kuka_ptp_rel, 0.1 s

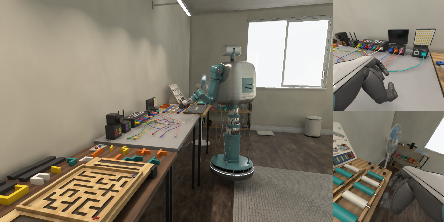R joints 32 24 -24 115 2 -98 82, 541 -235 188, 33 27 -90, 64 -76 0, 9, tips 18 30 106, 18 64 108, 6 43 74. L joints 16 -2 110 119 35 -91 -8, 134 592 90, 59 -7 -81, -12 -99 0, 13, tips 17 -27 106, 18 -67 108, 7 -43 74. Torso joints 351. Base. Camera -1476 1895 436, 81 -56 -18, -57 -82 0

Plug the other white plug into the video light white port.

L: PTP_REL {A1 -2.46, A2 0.12, A3 0.46, A4 -1.94, A5 3.67, A6 -2.03, A7 -2.87}
